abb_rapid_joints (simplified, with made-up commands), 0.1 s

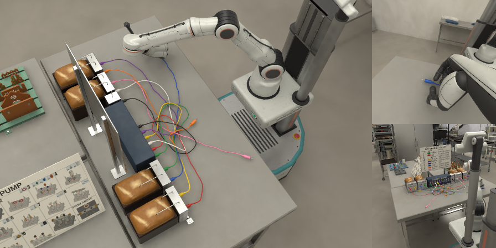R joints 28 38 75 -74 121 131, 478 -416 32, -5 -43 -90, -99 13 0, 9, tips 24 44 155, 25 88 156, 9 62 105, -14 57 94, -30 55 85. Torso joints 351. Base. Camera 1070 799 1583, -29 -42 -86, -86 51 4
MoveAbsJ [28.2,37.5,74.6,-74.1,120.7,131.1], v10, fine, tool0;
g_MoveTo 9.3;
Set_thumb [24.1,44.4,154.6];
Set_index [24.8,88.3,156.5];
Set_middle [9.0,61.7,105.4];
Set_ring [-13.9,57.0,93.6];
Set_little [-30.4,55.3,84.7];
Set_torso [350.5];
Set_base [0.0,0.0,0.0];

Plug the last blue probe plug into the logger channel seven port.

MoveAbsJ [28.3,37.4,75.1,-73.8,120.0,131.7], v40, fine, tool0;
g_MoveTo 9.0;
Set_thumb [24.4,44.3,154.7];
Set_index [24.7,87.8,156.4];
Set_middle [9.0,61.9,105.8];
Set_ring [-14.0,57.8,92.9];
Set_little [-30.0,55.5,84.4];
